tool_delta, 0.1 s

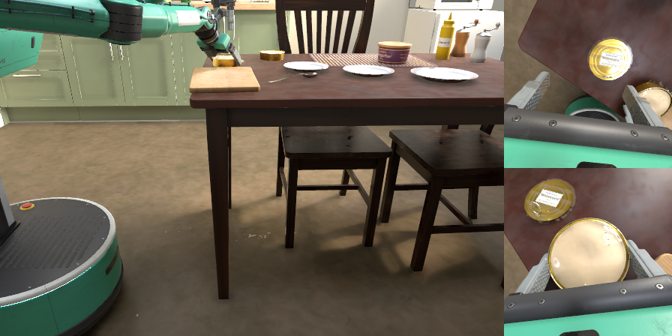R -94 242 1429, 35 71 61, 86 0 -50, 100. L -112 140 1611, -1 100 0, 50 1 -86, 106. Camera 1021, 0 43 90, 100 0 0

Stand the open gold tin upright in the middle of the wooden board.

R508500491500500500490 L500500500
